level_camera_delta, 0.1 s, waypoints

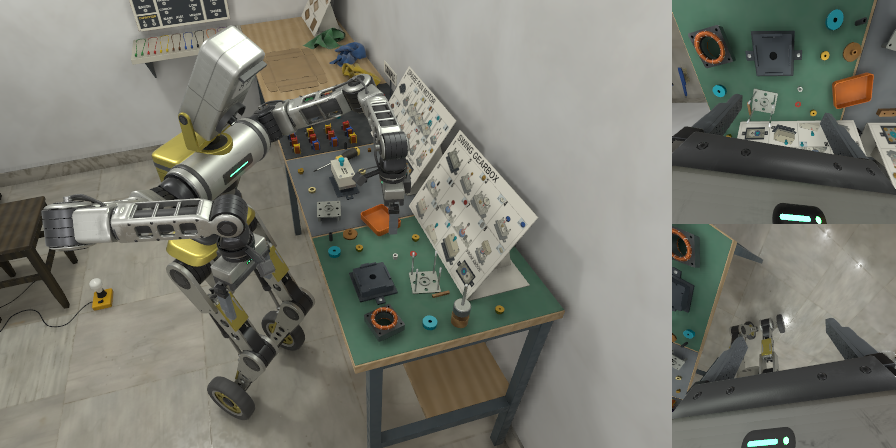R -217 762 644, 0 100 0, -50 0 -87, 110. L 100 828 947, -1 100 0, -2 0 100, 110. Base. Camera 1055, -3 67 74, 100 5 0

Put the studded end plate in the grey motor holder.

R500501500 L560550480500447499500 B500500499
